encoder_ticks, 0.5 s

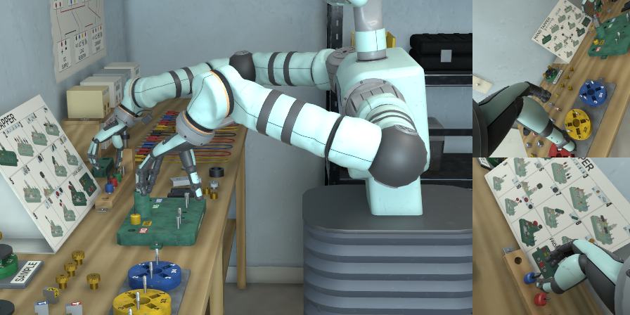R joints 83 50 -76 68 94 -54 34, 671 -190 94, 0 0 -100, 94 35 0, 33, tips 13 16 105, 20 62 106, 6 62 105. L joints -13 88 37 110 121 -83 21, 402 449 225, 0 0 -100, -94 34 0, 81, tips 13 10 103, 18 -89 104, 3 -90 105. Torso joints 255. Base. Camera 193 1699 617, 8 -96 -26, -100 -8 -1
2995,2614,1179,2818,3116,1433,2436,33,13,16,105,20,62,106,6,62,105,1896,3049,2472,3304,3430,1102,2281,81,13,10,103,18,-89,104,3,-90,105,255,0,0,2048

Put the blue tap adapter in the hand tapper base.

2967,2591,1152,2792,3089,1492,2420,33,13,16,105,20,62,106,6,61,105,1897,3049,2472,3304,3430,1102,2281,81,13,10,103,18,-89,104,3,-89,105,255,0,0,2048
